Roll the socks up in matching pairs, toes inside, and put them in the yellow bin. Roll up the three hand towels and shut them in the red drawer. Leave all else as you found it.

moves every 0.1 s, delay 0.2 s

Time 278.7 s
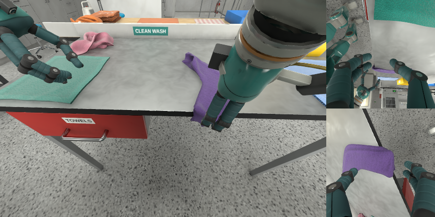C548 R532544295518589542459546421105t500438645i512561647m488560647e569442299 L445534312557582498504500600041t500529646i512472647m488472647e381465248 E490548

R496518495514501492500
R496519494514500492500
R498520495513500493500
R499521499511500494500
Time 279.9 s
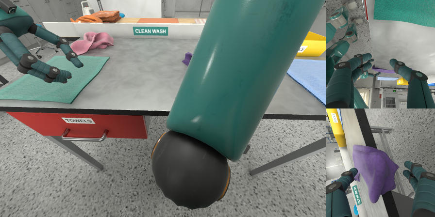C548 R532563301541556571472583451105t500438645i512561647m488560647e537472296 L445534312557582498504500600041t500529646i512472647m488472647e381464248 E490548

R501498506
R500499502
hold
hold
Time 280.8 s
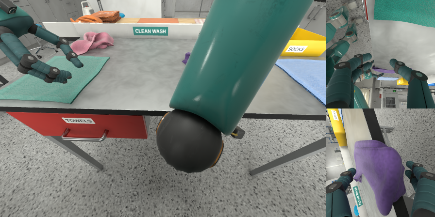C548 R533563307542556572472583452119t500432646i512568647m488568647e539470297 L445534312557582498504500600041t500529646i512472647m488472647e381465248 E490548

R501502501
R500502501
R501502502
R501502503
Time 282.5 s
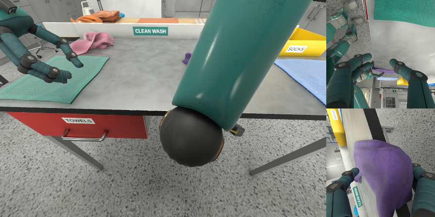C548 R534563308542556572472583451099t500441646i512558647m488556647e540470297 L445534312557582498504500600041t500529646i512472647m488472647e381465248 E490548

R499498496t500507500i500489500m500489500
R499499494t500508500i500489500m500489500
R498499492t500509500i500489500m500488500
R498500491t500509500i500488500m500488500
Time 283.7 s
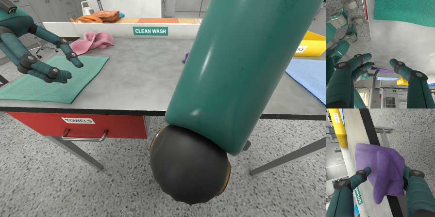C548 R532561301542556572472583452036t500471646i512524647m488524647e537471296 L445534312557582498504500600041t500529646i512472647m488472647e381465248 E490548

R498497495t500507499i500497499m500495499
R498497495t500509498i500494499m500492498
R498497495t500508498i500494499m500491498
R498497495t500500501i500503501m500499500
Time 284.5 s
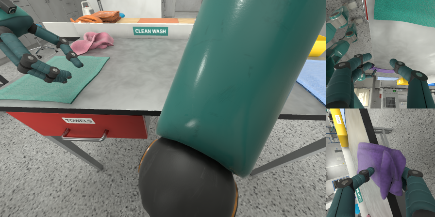C548 R530558296542556572472583452028t500477646i512521647m488522647e535471295 L445534312557582498504500600041t500529646i512472647m488472647e381465248 E490548

R499496497
R499496497
R499497498
R499497498
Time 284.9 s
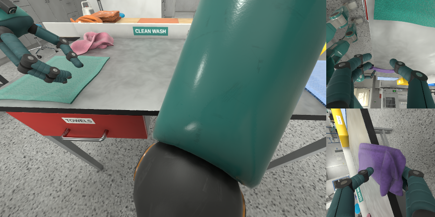C548 R530557295542556572472583452030t500475645i512522647m488523647e534471295 L445534312557582498504500600041t500529646i512472647m488472647e381465248 E490548

R499496498t500501500
R499496499
R499495499
R500495499
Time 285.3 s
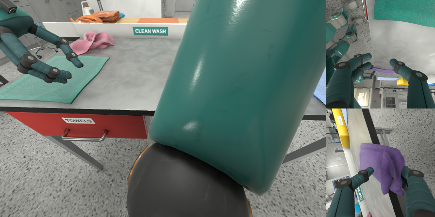C548 R529555294542556572472583452030t500476645i512522647m488523647e534470295 L445534312557582498504500600041t500529646i512472647m488472647e381465248 E490548

R500497500
hold
hold
hold
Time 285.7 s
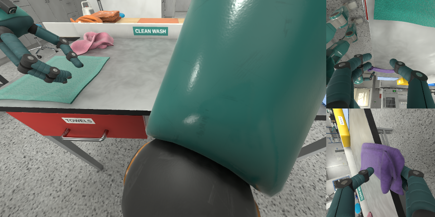C548 R529554294542556572472583452029t500476645i512522647m488523647e534469295 L445534312557582498504500600041t500529646i512472647m488472647e381465248 E490548

R500501499t500505500i500495500m500494500
R499502499
R499502498i500495500
R499502498t500505500i500494500m500494500
R499502498t500505500i500495500m500494500
R499503499i500494500m500494500
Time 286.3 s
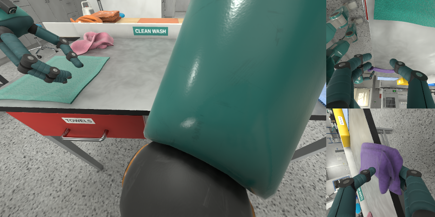C548 R529554293542556572472583452020t500481645i512518647m488518647e533469295 L445534312557582498504500600041t500529646i512472647m488472647e381465248 E490548

R499503498t500505500i500494500m500494500
R499502498t500505500i500494500m500494500
R499501499i500494499m500494499
R499502499t500505500i500494499m500494499
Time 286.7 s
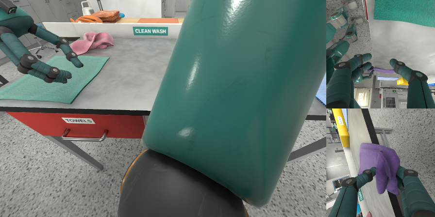C548 R528555293542556572472583452009t500486645i512512647m488512647e533470295 L445534312557582498504500600041t500529646i512472647m488472647e381465248 E490548

Rt500505500i500494500m500494500
Rt500505500m500495500
R500500500t500506500i500494500m500494500
Rt500504498i500497498m500496498
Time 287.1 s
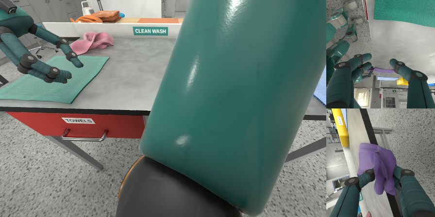C548 R528556292542556572472583452000t500490646i512507647m488507647e532471294 L445534312557582498504500600041t500529646i512472647m488472647e381465248 E490548

Rt500509496i500493497m500492497
Rt500515493i500488495m500488494
Rt500518492i500486494m500486494
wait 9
R501497501497500502500
R501493502493500504500
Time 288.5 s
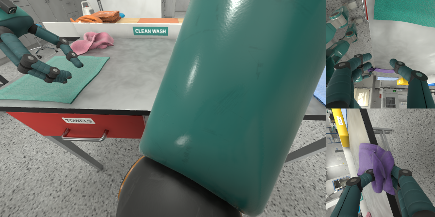C548 R528556292542556572472583452000t500491647i512505648m488505648e532471294 L445534312557582498504500600041t500529646i512472647m488472647e381465248 E490548

R502489503490500506500
R503488504487500507500
R502486505486500508500
R503486506486500508500
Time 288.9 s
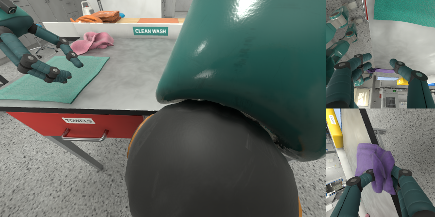C548 R529553293538566565467575443000t500491647i512505648m488505648e538465297 L445534312557582498504500600041t500529646i512472647m488472647e381465248 E490548

R504487506485500508500e540468504
R504488506485500509500e542470500
R504487506486500509500
R504487506486500508500t500516492m500486493
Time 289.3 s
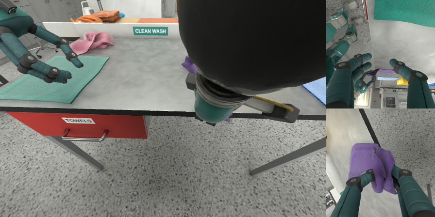C548 R530547294528583548458556428000t500491647i512505648m488505648e555451300 L445534312557582498504500600041t500529646i512472647m488472647e381464248 E490548

R504488506485500508500
R504488507485500508500
R505489507486500508500
R505491507485500508500
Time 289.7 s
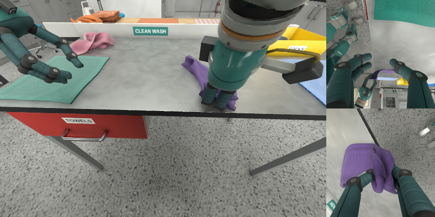C548 R531542296517594528452533418000t500492646i512505648m488505648e573441298 L445534312557582498504500600041t500529646i512472647m488472647e381465248 E490548

R505493508485500508500
R505495508485500508500
R506496508486500508500
R506497509485500508500
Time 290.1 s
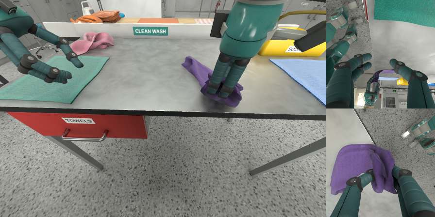C548 R532539299504600507450508414000t500492646i512505648m488505648e588437293 L445534312557582498504500600041t500529646i512472647m488472647e381465248 E490548

R506498510485500509500
R507499510485500509500
R507500510486499509500
R507502511486499508500
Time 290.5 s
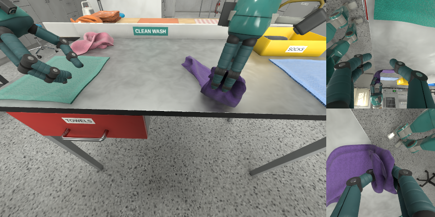C548 R534537302493599488450486415000t500492646i512505648m488505648e598440290 L445534312557582498504500600041t500529646i512472647m488472647e381465248 E490548

R507504511485500508500
R507506511485500509500
R507507511486500509500e497521505
R507508511486500508500
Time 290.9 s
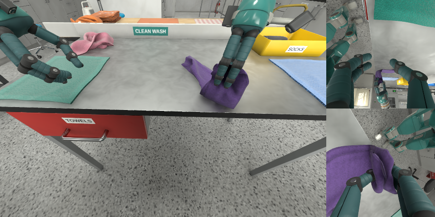C548 R537538307481593467453462420000t500492646i512505648m488505648e602448290 L445534312557582498504500600041t500529646i512472647m488472647e381465248 E490548

R507509511488500507500
R506509510490500506500
R505510509492500505500
R506511509492500505500
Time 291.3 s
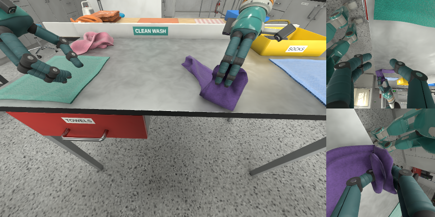C548 R540541312469580448460440431000t500492646i512505648m488505648e600458292 L445533312557582498504500600041t500529646i512472647m488472647e381464248 E490548

R505512509493500505500
R505512508494500504500
R504509506496500502500
R503506504498500501500
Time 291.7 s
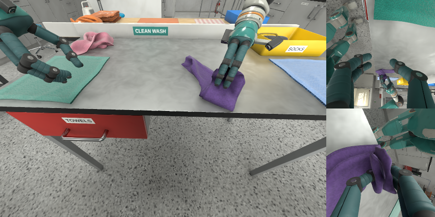C548 R542545315464572440464430438000t500492646i512505648m488505648e595468294 L445533312557582498504500600041t500529646i512472647m488472647e381464248 E490548

R501503502
R500502500
hold
hold
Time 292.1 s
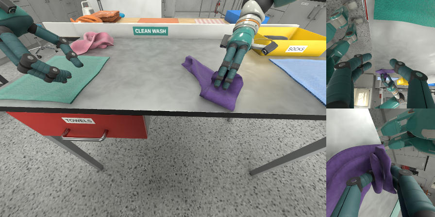C548 R543548317463568437466427441000t500492646i512505648m488505648e592472295 L445533312557582498504500600041t500529646i512472647m488472647e381464248 E490548

R499501497499500500500
R497501494498500501500
R496501493498500501500
R496501493498500501500
hold
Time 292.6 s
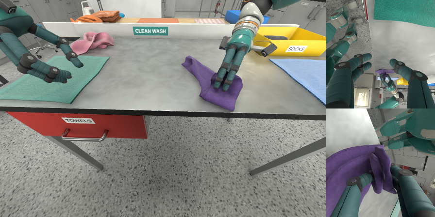C548 R542548316462567436466426442000t500492646i512505648m488505648e592473294 L445534312557582498504500600041t500529646i512472647m488472647e381464248 E490548

hold
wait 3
R500499500t500513493i500489494m500488494
R500498501501500500500t500503497i500499497m500498497
Rt500491499i500511498m500510498
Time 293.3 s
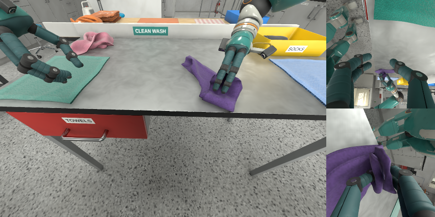C548 R541549314462566435467425443000t500492646i512505648m488505648e593474294 L445534312557582498504500600041t500529646i512472647m488472647e381464248 E490548

R501499501501500499500t500486500i500515499m500515499
R501499502502500498500t500485500i500516500m500516499
R502499504503500498500t500491500i500509500m500510500
R503499506504500498500t500497500i500504500m500504500
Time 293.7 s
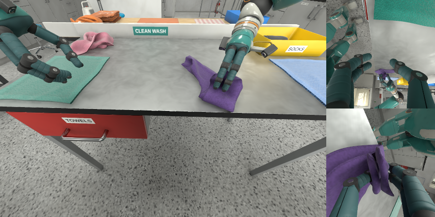C548 R541548314462567436466426442009t500486645i512512646m488512646e593473294 L445534312557582498504500600041t500529646i512472647m488472647e381464248 E490548

R505499507505500497500
R505499508506500496500
R504498508507500496500
R504497507507500496500
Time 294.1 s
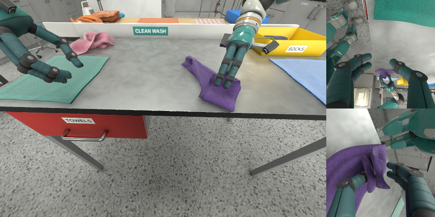C548 R543548317465572440464430438027t500477645i512521646m488522646e594470294 L445534312557582498504500600041t500529646i512472647m488472647e381464248 E490548

R504495506508500496500
R503495505507500496500
R502496504505500497500
hold
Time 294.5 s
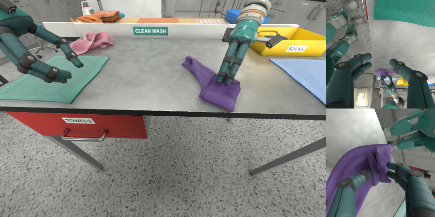C548 R545546320469580448460440431027t500478645i512521646m488522646e596466293 L445534312557582498504500600041t500529646i512472647m488472647e381464248 E490548

hold
hold
hold
hold
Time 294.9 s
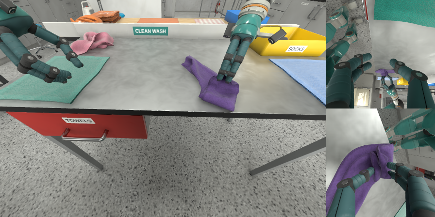C548 R545546321471583452458444428027t500478645i512521646m488522646e597463293 L445534312557582498504500600041t500529646i512472647m488472647e381464248 E490548

R501500502502500499500t500497500i500503500m500503500
R503500505505500497500t500496500i500504500
R504500507507500495500m500503500
R505500508509500494500
R505499509511500494500
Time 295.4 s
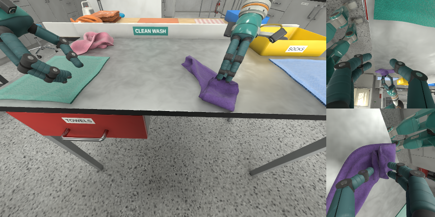C548 R546546323474586456456449426032t500475645i512524646m488524646e598462293 L445534312557582498504500600041t500529646i512472647m488472647e381464248 E490548

R505498509513500493500e503482497
R504496507513500492500e502480497
R502494504512500493500e503481497
R500493499511500493500
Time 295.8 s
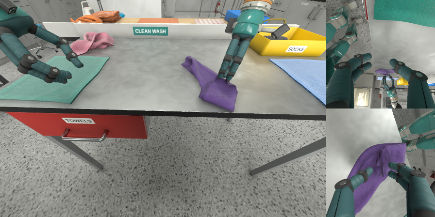C548 R548546327483594472452467419034t500474645i512525646m488525647e599457292 L445534312557582498504500600041t500529646i512472647m488472647e381465248 E490548

R498490497510500494500
R497489496509500495500
R497492496506500497500
R499496498
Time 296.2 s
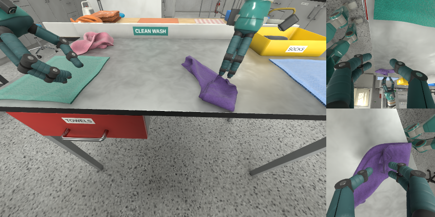C548 R548542327492599487450485415034t500474645i512525646m488525647e601448290 L445534312557582498504500600041t500529646i512472647m488472647e381465248 E490548

R500499499
hold
hold
R498500497501500499500t500498500i500502500m500502500
R496500493
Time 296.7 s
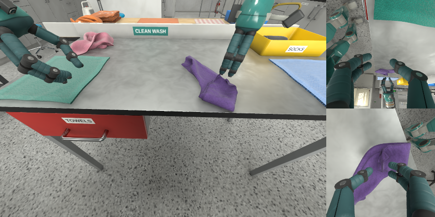C548 R548540326494599491450489414034t500474645i512525646m488525647e601446290 L445534312557582498504500600041t500529646i512472647m488472647e381465248 E490548

R494500489502501499500
R493500486502501498500
R492500485502501498500
R492500486503502499500
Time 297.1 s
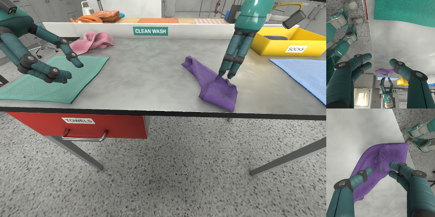C548 R546540323495600493449491414037t500472645i512527646m488526647e601444289 L445534312557582498504500600041t500529646i512472647m488472647e381465248 E490548

R493500486503502499500
R493500487502501498500e495493501
R492500488502501498500e493493502
R492500488503501498500
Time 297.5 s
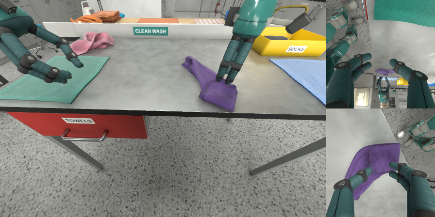C548 R543540317497600497447496415038t500472645i512527646m488527647e601442289 L445534312557582498504500600041t500529646i512472647m488472647e381465248 E490548

R493502488505501497500
R492503488508501495500
R491507487510500493500
R491510488511500493500
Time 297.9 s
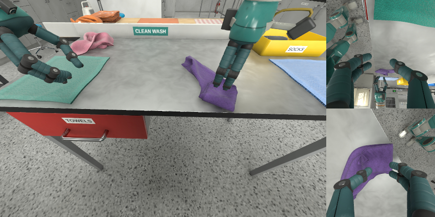C548 R540541311501600502445502416038t500472645i512527646m488527647e597440290 L445534312557582498504500600041t500529646i512472647m488472647e381465248 E490548

R494512491511500493500
R496513495509500494500
R498515498505500497500
R500515500
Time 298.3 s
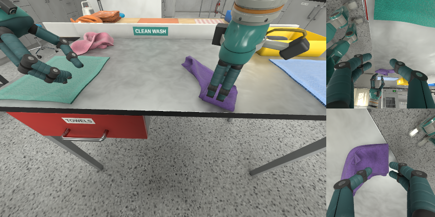C548 R537545307511598517447521418038t500472645i512527646m488527647e588441294 L445534312557582498504500600041t500529646i512472647m488472647e381465248 E490548

R502512501
R501509502
R500505501
R500502500
